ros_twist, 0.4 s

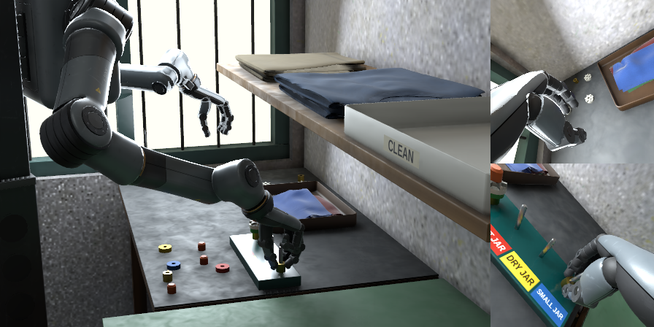R 352 -385 44, 0 -1 -100, 100 -2 0, 10, tips 16 33 123, 25 60 124, 6 60 124, -14 43 56. L 533 212 189, 4 -1 -100, -100 8 -4, 35, tips 17 -21 124, 26 -72 125, 6 -73 124, -15 -73 121. Base. Camera -443 -1588 633, 49 83 -26, 86 -51 -1

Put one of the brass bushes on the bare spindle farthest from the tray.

right_twist: {linear: {x: 0.000, y: 0.000, z: 0.000}, angular: {x: 0.00, y: 0.00, z: 0.00}}
right_gripper: {position: 0.012}
right_thumb: {thumb_x: -0.004, thumb_y: -0.049, thumb_z: 0.016}
right_index: {index_x: 0.002, index_y: 0.026, index_z: 0.009}
right_middle: {middle_x: 0.000, middle_y: 0.030, middle_z: 0.011}
right_ring: {ring_x: 0.000, ring_y: 0.000, ring_z: 0.000}
left_twist: {linear: {x: 0.000, y: 0.000, z: 0.000}, angular: {x: 0.00, y: 0.00, z: 0.00}}
left_gripper: {position: 0.035}
left_thumb: {thumb_x: 0.000, thumb_y: 0.000, thumb_z: 0.000}
left_index: {index_x: 0.000, index_y: 0.000, index_z: 0.000}
left_middle: {middle_x: 0.000, middle_y: 0.000, middle_z: 0.000}
left_ring: {ring_x: 0.000, ring_y: 0.000, ring_z: 0.000}
cmd_vel: {linear: {x: 0.000, y: 0.000}, angular: {z: 0.000}}
